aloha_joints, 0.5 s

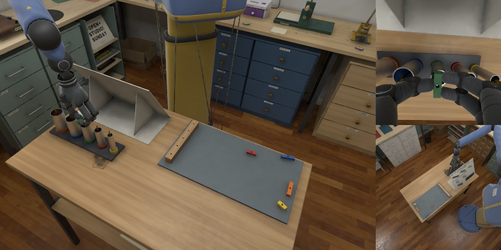R joints 83 91 -108 115 -65 -9 65, 473 -642 130, 3 3 -100, 69 72 5, 10, tips 0 -18 158, 15 14 160, -15 15 160. Torso joints 927. Base. Camera 1317 -474 853, -68 22 -70, 28 96 3
[1.453, 1.585, -1.879, 1.998, -1.136, -0.158, 1.141, 0.07, 0.000, -0.018, 0.158, 0.015, 0.014, 0.160, -0.015, 0.015, 0.160, 0.927, 0.000, 0.000, 0.000]

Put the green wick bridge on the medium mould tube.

[1.448, 1.582, -1.882, 1.995, -1.127, -0.160, 1.139, 0.00, 0.000, -0.015, 0.157, 0.015, 0.011, 0.158, -0.015, 0.011, 0.158, 0.927, 0.000, 0.000, 0.000]
